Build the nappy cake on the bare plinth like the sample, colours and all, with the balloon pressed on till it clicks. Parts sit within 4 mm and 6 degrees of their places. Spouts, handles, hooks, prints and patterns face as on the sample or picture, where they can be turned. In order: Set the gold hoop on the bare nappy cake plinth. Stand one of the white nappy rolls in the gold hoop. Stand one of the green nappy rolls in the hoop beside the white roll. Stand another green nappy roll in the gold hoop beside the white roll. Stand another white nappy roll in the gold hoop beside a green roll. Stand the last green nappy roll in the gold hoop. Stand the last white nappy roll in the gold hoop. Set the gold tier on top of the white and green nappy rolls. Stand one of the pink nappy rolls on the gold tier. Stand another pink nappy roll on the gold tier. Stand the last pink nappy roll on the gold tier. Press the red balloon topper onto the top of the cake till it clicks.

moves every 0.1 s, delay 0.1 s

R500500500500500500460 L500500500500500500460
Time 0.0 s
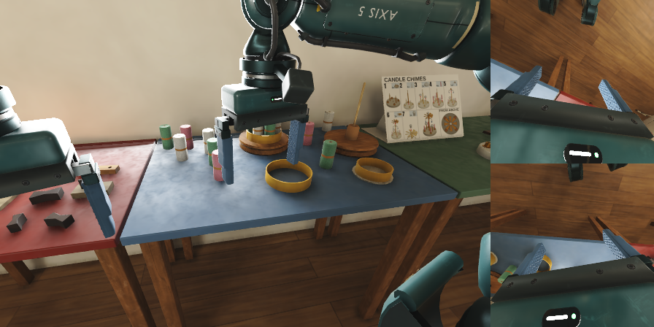C529 R507544325499600500413499451110e582502318 L449548288500600499413500451110e393504240 E471530

R499500499496499504460 L499499499501498496460
R498500498491498510460 L498499496502494489460
R495500497485497518465 L495497493504489481500
R491498496481498526500 L492495490506484474500
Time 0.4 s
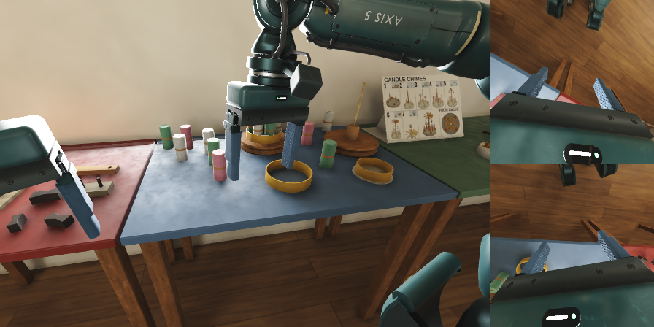C529 R506544324489599490415486450088e584505318 L448548287511599502416510446084e390506237 E471530

R489494496480501532500e532536496 L489491488507480470500
R489490498481505534500e534537490 L487489487507478469500
R491488500482510533500e533538486 L485486486507476471500
R495487503482515531500 L482485485506474473500
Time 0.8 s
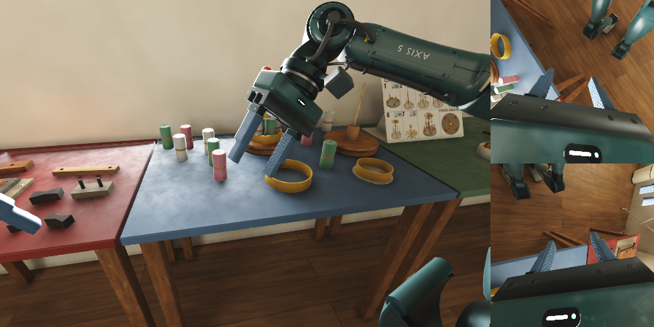C529 R502541323446577466432436464066e597520317 L444544281548585522449547428067e376520216 E471530

R501485505482520528500 L480483485505472475500
R506485506480523524500 L477482484504471476500
R512486505477525519500 L475479485502469478500
R518488504475527513500 L473478486498468481500
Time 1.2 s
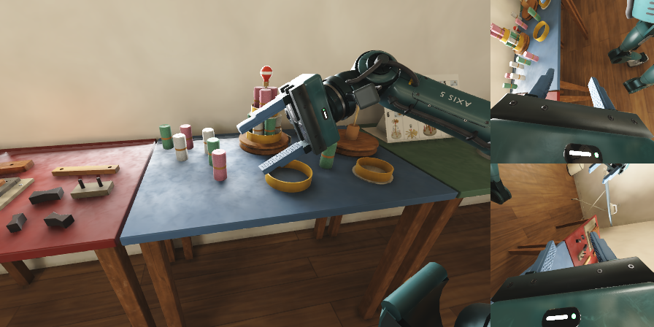C529 R503534325412538471459409505066e611537307 L435536275560561552504562422067e374533187 E471530

R522490502474526506500 L473475488494467483500
R524493501474525500500 L472473490491467483500
R524495503475523495500 L473470494488468484500
R523495505475522491500 L475467497485470485500
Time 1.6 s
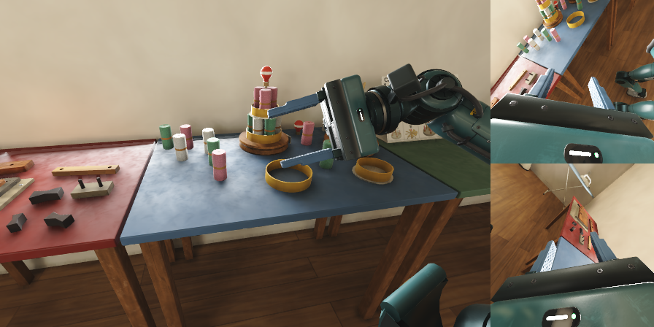C529 R513530326403526496476418552066e620551292 L423525270543554572555548432067e379538172 E471530

R523492508475522488500 L480469499485474487500e495479518
R523487512475523486500 L486475499488479490500
R523480516475525485500 L491483499492485493500
R524473520476526485500 L495491500495491496500
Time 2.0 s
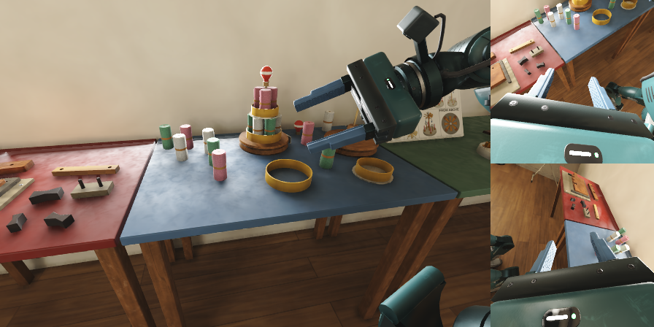C529 R523526330412545514486447583066e621550290 L415513269527562574583524450067e377531178 E471530

R522470518479524487500 L498496500
R518471514484520490500
R512478508490514493500 L500500500500500500500
R507487504495508496500
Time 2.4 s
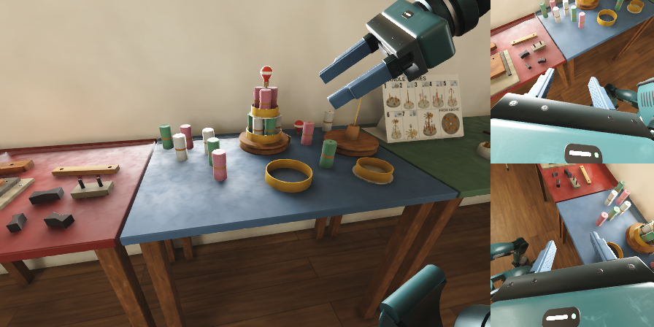C529 R532514337428565524508473596066e614538302 L414511269524563573586521454067e377528180 E471530

R503495502498504499500
R501499501
hold
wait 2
B501498499
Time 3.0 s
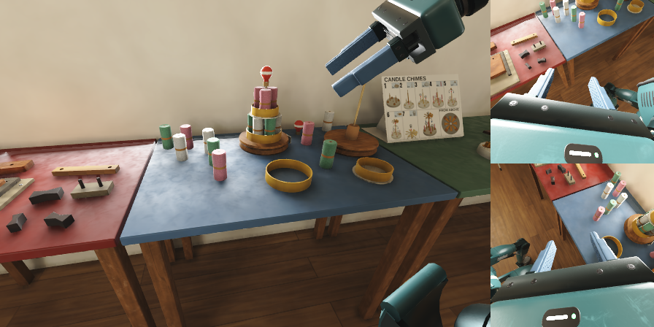C529 R533512338431567526512475596066e612535305 L414511269524564573586521454067e377528180 E471530

B503496498
B505493496
B508489494
B510486493
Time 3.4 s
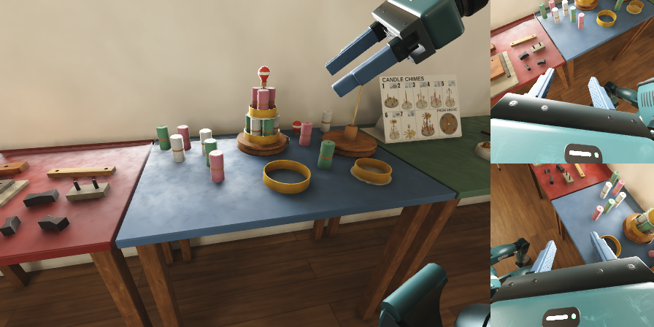C529 R533512338431567526512475596066e612535304 L414511269524563573586521454067e377528180 E471530

B512484492
B513481490
B515478488
B516476487
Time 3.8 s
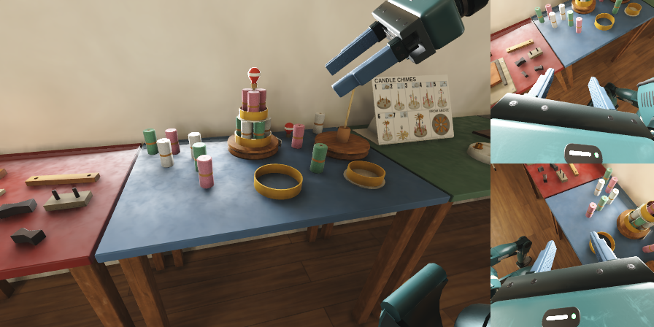C529 R533511338431567526512475596066e611535304 L414511269524563573586520454067e377528179 E471530

B518474486
B520471485
B521469484
B522467483
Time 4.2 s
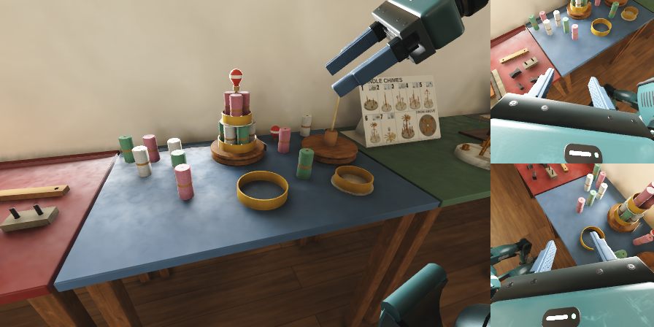C529 R533512338431567526512475596066e611535304 L414511269524563573586521454067e376528178 E471530

B524466482
B525465481
B525463480
B526462480
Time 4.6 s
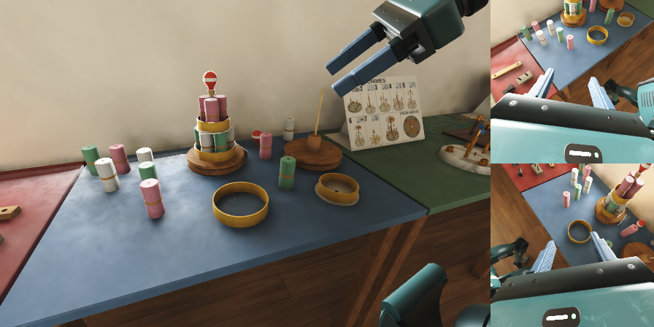C529 R533512338431567526512475596066e611535303 L414511269524564573586520454067e376528177 E471530

B527461480
B527460479
B527459479
B528460479
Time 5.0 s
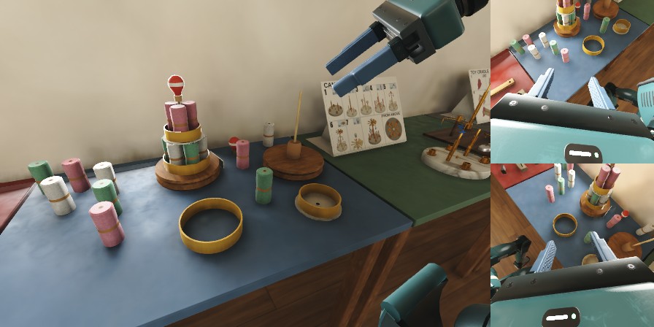C529 R533512338431567526512475596066e610535303 L414511269524564573586520454067e376528177 E471530

B528460479
B527460479
B527460479
B526461479
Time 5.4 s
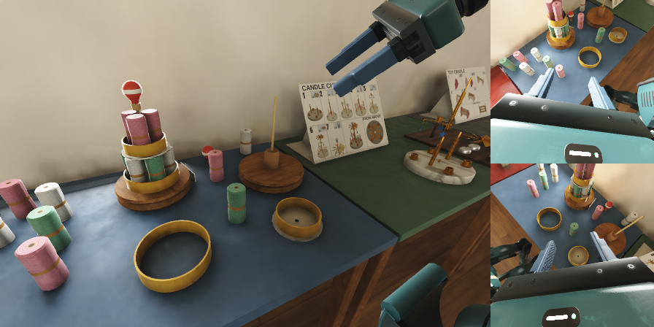C529 R533512338431567526512475596066e610535303 L414511269524564573586521454067e376528177 E471530

B526462480
B525464481
B524465482
B523466482
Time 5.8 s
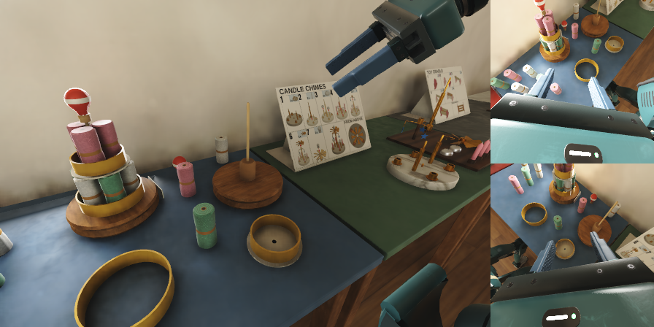C529 R533512338431567526512475596066e611535303 L414511269524564573586521454067e376528177 E471530

B522468483
B521470484
B519472485
B517475487
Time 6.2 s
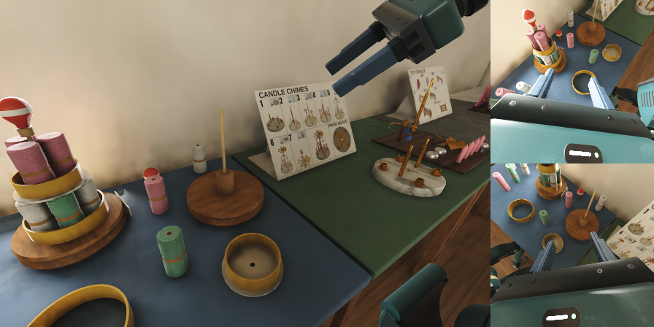C529 R533512338431567526512475596066e611535304 L414511269524564573586521454067e376528178 E471530

B516477488
B515480489
B513482490
B510485492
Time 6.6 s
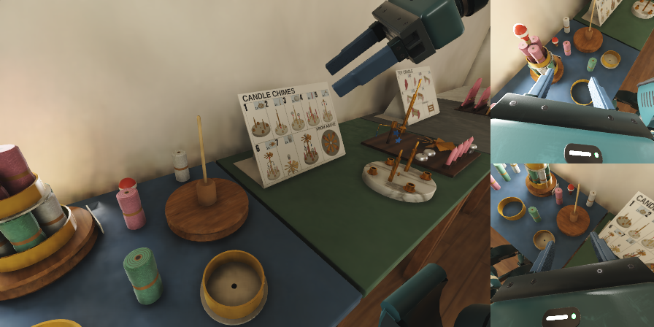C529 R533512338431567526512475596066e611535304 L414511269524564573586521454067e377528179 E471530

B508488494
B506491495
B505494497
B503497498
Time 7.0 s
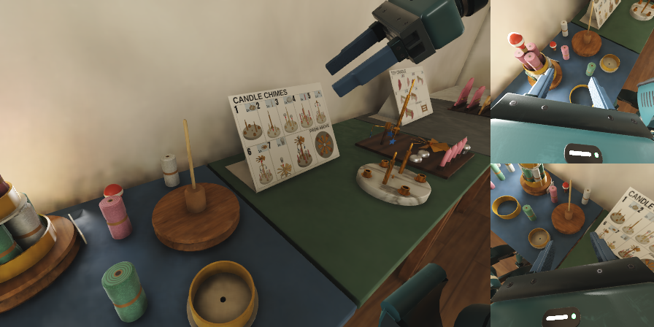C529 R533512338431567526512475596066e612535304 L414511269524564573586521454067e377528180 E471530

hold
hold
hold
hold
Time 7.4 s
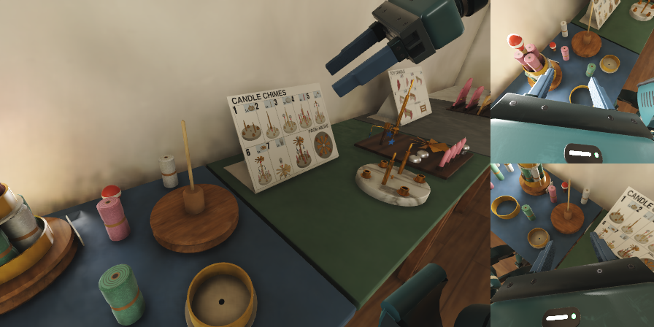C529 R533512338431567526512475596066e612535305 L414511269524564573586521454067e377528180 E471530

E502501
E519508
E548521
E579535
E598544
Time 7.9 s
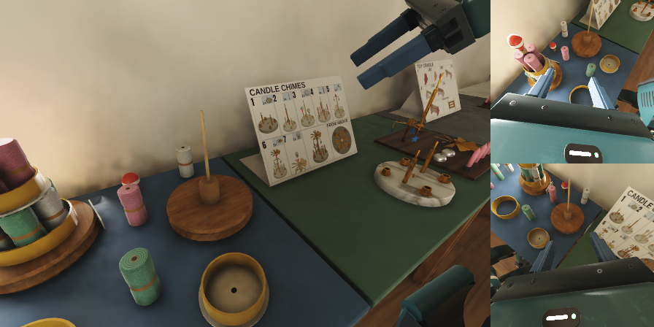C532 R545511334434567534523475594066e620534292 L419510279532564570581521444067e372527195 E477532

E596543
E573533
hold
hold
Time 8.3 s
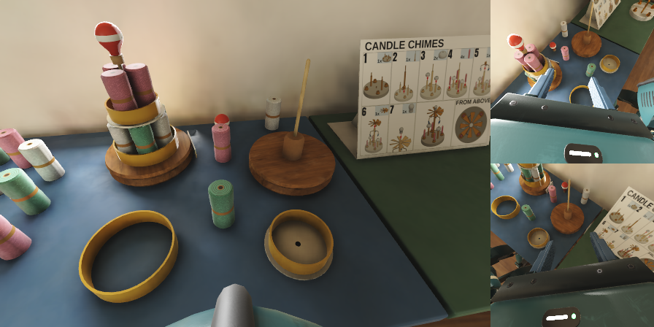C542 R581507312451567556556475579066e635530246 L444507307556564553554521419067e369524247 E499542

hold
hold
hold
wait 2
R490506499499499500500 L491507504499500500500
